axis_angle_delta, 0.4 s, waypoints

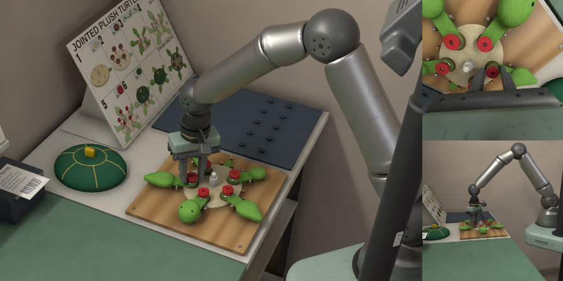R 448 286 36, 0 0 -100, 3 100 0, 33. Base. Camera -707 787 1104, 72 -34 -61, -38 -92 6

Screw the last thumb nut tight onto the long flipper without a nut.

position: 0.0 0.1 0.0; rotation: 0.02 0.01 1.00 22.0
